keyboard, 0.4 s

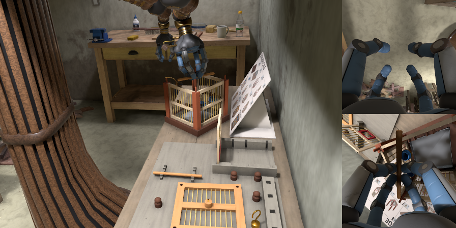R 80 423 1236, 17 89 -43, 47 31 83, 17, tips 0 -19 178, 18 0 178, 1 18 178, -19 0 178. L -71 569 2073, 0 100 1, 62 1 -79, 60, tips 0 40 179, 39 0 179, 0 -40 179, -40 0 179. Camera 673, -3 44 90, 100 7 0

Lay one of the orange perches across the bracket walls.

R> d7 f52 w29 k3 q4 j1 x15
